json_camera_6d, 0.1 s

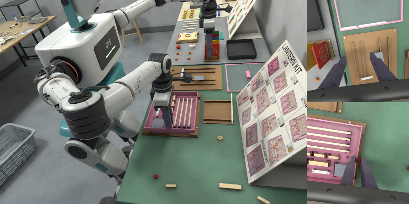R 60 81 831, 17 77 61, -21 63 -75, 15. L 280 -260 1091, 17 77 62, -20 64 -74, 67. Base. Camera 647, -16 -77 -62
{"right": {"position": [0.060, 0.081, 0.831], "rotation": [0.964, 0.001, -0.265, -0.205, 0.635, -0.745], "gripper": 0.015}, "left": {"position": [0.280, -0.260, 1.091], "rotation": [0.965, 0.002, -0.262, -0.202, 0.642, -0.740], "gripper": 0.067}, "base": [0.000, 0.000, 0.000]}

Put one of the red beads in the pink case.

{"right": {"position": [0.057, 0.068, 0.859], "rotation": [0.965, 0.001, -0.264, -0.203, 0.641, -0.740], "gripper": 0.011}, "left": {"position": [0.280, -0.260, 1.091], "rotation": [0.965, 0.002, -0.262, -0.202, 0.641, -0.740], "gripper": 0.067}, "base": [0.000, 0.000, 0.000]}
